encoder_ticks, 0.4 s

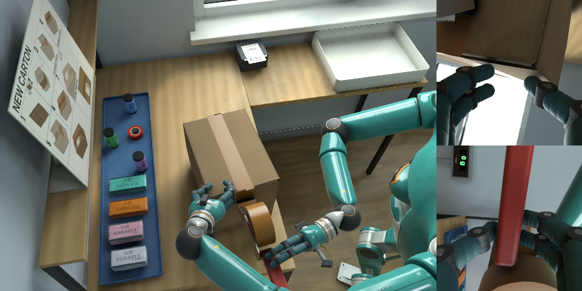R joints 90 7 -75 101 -19 -61 75, 437 310 226, 66 75 -3, -7 10 99, 16, tips 0 -17 145, 12 18 147, -12 14 145. L joints 100 69 -74 66 -24 67 22, 629 174 251, 9 -88 -48, 96 20 -19, 30, tips 0 24 146, 12 -23 147, -12 -23 147. Torso joints 412. Base. Camera 437 638 1144, 22 -54 -81, -94 -35 -2
3067,2131,1195,3194,1828,1356,2897,16,0,-17,145,12,18,147,-12,14,145,3181,2836,1204,2798,1774,2810,2302,30,0,24,146,12,-23,147,-12,-23,147,412,0,0,2048

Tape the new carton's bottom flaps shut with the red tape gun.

3045,2157,1287,3241,1857,1376,2959,1,0,10,129,12,-7,136,-12,2,140,3180,2830,1194,2793,1767,2815,2312,35,0,28,147,12,-23,147,-12,-23,146,412,0,0,2048
